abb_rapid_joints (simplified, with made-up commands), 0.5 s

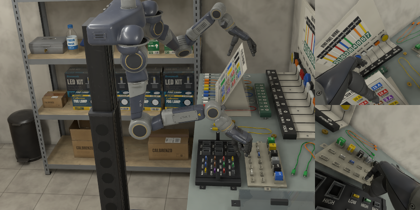R joints -10 5 7 94 -7 -60 10, 505 -189 56, 5 -1 -100, 99 -10 5, 4, tips 15 33 124, 16 62 126, 7 43 69, -10 41 61, -21 40 55. L joints 56 59 -49 105 46 -98 19, 510 302 323, 0 0 -100, -100 0 0, 96, tips 15 12 123, 21 -106 124, 4 -106 125, -13 -107 122, -28 -104 102. Torso joints 730. Base. Camera 406 -1758 1035, -14 89 -43, 99 13 -5
T_ROB_R: MoveAbsJ [-9.9,5.0,6.8,94.3,-7.4,-59.8,10.1], v10, fine, tool0;
T_ROB_R: g_MoveTo 4.3;
T_ROB_R: Set_thumb [15.3,33.2,123.7];
T_ROB_R: Set_index [16.3,61.7,125.7];
T_ROB_R: Set_middle [6.7,43.4,68.6];
T_ROB_R: Set_ring [-9.7,41.0,60.6];
T_ROB_R: Set_little [-21.5,40.2,55.0];
T_ROB_L: MoveAbsJ [56.0,58.5,-49.4,104.8,45.6,-97.6,18.8], v10, fine, tool0;
T_ROB_L: g_MoveTo 96.0;
T_ROB_L: Set_thumb [15.1,12.0,123.1];
T_ROB_L: Set_index [21.1,-105.7,124.2];
T_ROB_L: Set_middle [4.0,-106.2,125.3];
T_ROB_L: Set_ring [-12.5,-106.9,121.5];
T_ROB_L: Set_little [-28.1,-104.4,102.2];
Set_torso [730.1];
Set_base [0.0,0.0,0.0];

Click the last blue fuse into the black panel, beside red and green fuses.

T_ROB_R: MoveAbsJ [-17.2,20.7,7.2,74.5,-12.8,-58.6,16.9], v200, fine, tool0;
T_ROB_R: g_MoveTo 5.4;
T_ROB_R: Set_thumb [15.3,32.6,124.2];
T_ROB_R: Set_index [16.2,61.8,125.7];
T_ROB_R: Set_middle [5.8,43.5,72.5];
T_ROB_R: Set_ring [-9.7,40.9,63.3];
T_ROB_R: Set_little [-21.4,39.9,57.7];
T_ROB_L: MoveAbsJ [56.1,58.4,-49.4,105.1,45.6,-97.7,18.9], v10, fine, tool0;
Set_base [0.1,0.0,0.0];
